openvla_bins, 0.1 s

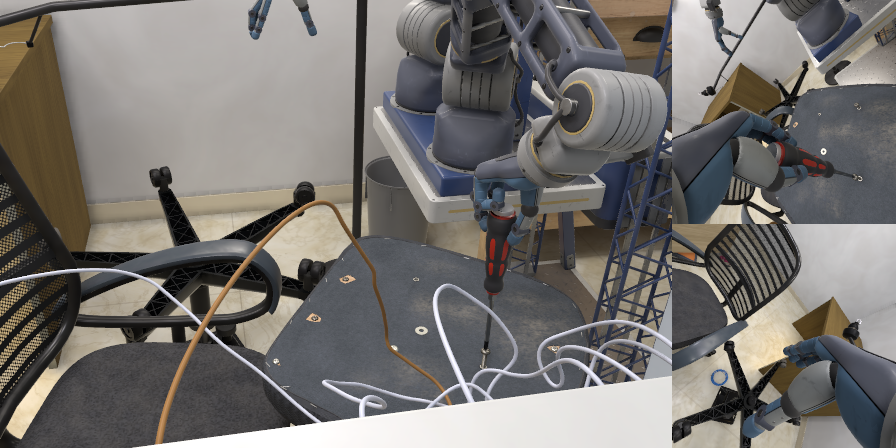R -91 -337 1220, 0 86 51, -98 9 -15, 81, tips 13 -10 103, 18 89 104, 3 90 105, -11 90 102. L 192 3 806, -3 84 54, 52 48 -71, 21, tips 12 -20 104, 20 -53 105, 4 -54 105, -8 -36 47. Camera 1289, 1 -86 -51

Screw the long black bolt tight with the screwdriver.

128 128 128 128 128 128 255 128 128 128 128 128 128 128 128 128 128 128 128 127 128 128 128 90 106 21 129 127 127 128 128 128 128 128 128 128 128 128
